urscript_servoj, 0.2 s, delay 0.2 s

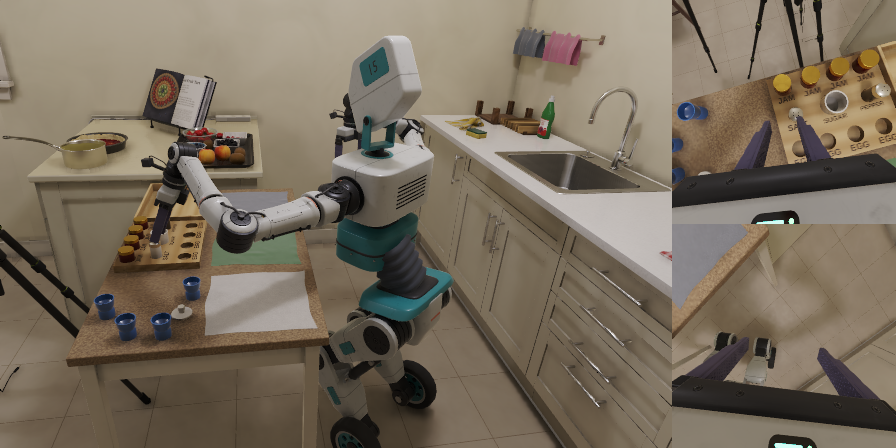R joints 98 56 -66 116 -71 115 -114, 363 -250 140, 0 0 -100, 0 -100 0, 128. L joints 104 87 -81 101 -103 99 52, 428 560 113, 27 24 -93, 67 -74 0, 47. Torso joints 205. Base. Camera -699 1171 744, 56 -71 -44, -77 -63 4
servoj([1.7129, 0.9755, -1.1442, 2.0321, -1.2312, 2.0121, -1.9907]) # right
rq_move(0) # right
servoj([1.8113, 1.5208, -1.4197, 1.7621, -1.7939, 1.7298, 0.9061]) # left
rq_move(161) # left
set_torso([0.205])
set_base([0.000, 0.000, 0.0000])

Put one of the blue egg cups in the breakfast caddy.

servoj([1.7076, 0.9758, -1.1408, 2.0347, -1.2339, 2.0120, -1.9895]) # right
servoj([1.9544, 1.7421, -1.4700, 1.9336, -1.7508, 1.8353, 0.8967]) # left
rq_move(149) # left
set_torso([0.206])
set_base([0.000, 0.000, -0.0001])
